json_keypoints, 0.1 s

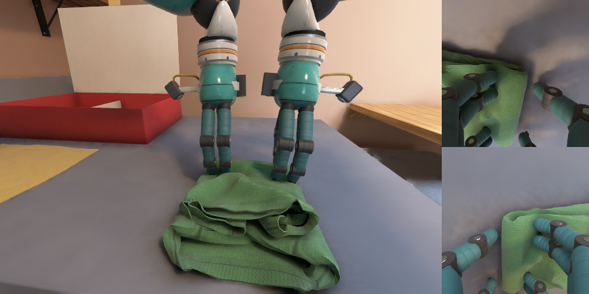R 469 -44 829, -17 7 -98, -99 -1 17, 42, tips 0 -30 145, 12 29 147, -12 29 146. L 481 51 826, -16 -7 -99, 99 -1 -16, 42, tips 0 30 146, 12 -29 147, -12 -29 147. Base. Head 8 22. Camera 190 13 967, 92 13 -37, 14 -99 0
{"right": {"points": [489.3, -52.8, 946.7, 499.9, -44.1, 823.5, 438.8, -44.5, 833.8], "thumb": [0.0, -30.2, 145.4], "index": [11.5, 28.9, 146.6], "middle": [-11.5, 28.9, 146.5]}, "left": {"points": [500.1, 59.4, 943.9, 511.9, 51.0, 820.8, 451.1, 51.5, 830.4], "thumb": [0.0, 29.7, 145.8], "index": [11.5, -29.1, 146.6], "middle": [-11.5, -28.8, 146.9]}, "base": [0.0, 0.0, 0.000], "head": [0.138, 0.384]}

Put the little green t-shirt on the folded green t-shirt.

{"right": {"points": [489.3, -52.8, 944.0, 499.8, -44.1, 820.9, 439.0, -44.5, 831.1], "thumb": [0.0, -30.3, 145.4], "index": [11.5, 28.6, 146.5], "middle": [-11.5, 28.7, 146.4]}, "left": {"points": [500.1, 59.4, 942.4, 512.0, 51.0, 819.3, 451.0, 51.5, 828.9], "thumb": [0.0, 29.9, 145.8], "index": [11.5, -29.2, 146.6], "middle": [-11.5, -28.9, 146.9]}}
